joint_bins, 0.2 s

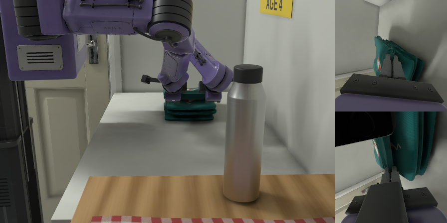R joints 92 19 55 105 -53 6 45, 416 139 87, 10 86 -50, -6 -50 -87, 8. L joints 88 -9 52 56 -48 -140 -69, 546 123 87, 10 86 -50, -6 -50 -87, 8. Torso joints 768. Base. Camera 252 -1130 425, 11 95 -30, 99 -12 0

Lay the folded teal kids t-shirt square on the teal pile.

128 132 128 131 127 127 127 14 128 125 128 125 130 127 128 14 128 128 128 128
